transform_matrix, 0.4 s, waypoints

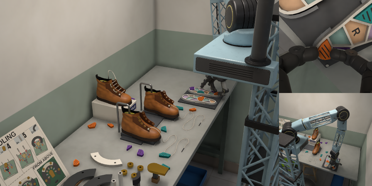R 292 -398 30, 5 -3 -100, 87 -49 5, 19, tips 0 -24 158, 30 112 167, 0 18 159, -30 113 166. Camera -323 1329 945, 51 -74 -45, -83 -55 -3
matrix: 0.493 0.869 0.045 0.292 0.870 -0.492 -0.030 -0.398 -0.004 0.054 -0.999 0.030; gripper: 0.019; thumb: 0.000 -0.024 0.158; index: 0.030 0.112 0.167; middle: 0.000 0.018 0.159; ring: -0.030 0.113 0.166

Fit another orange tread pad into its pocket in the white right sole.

matrix: 0.494 0.868 0.043 0.292 0.869 -0.494 -0.031 -0.398 -0.005 0.053 -0.999 0.031; gripper: 0.024; thumb: 0.000 -0.028 0.158; middle: 0.000 0.021 0.160
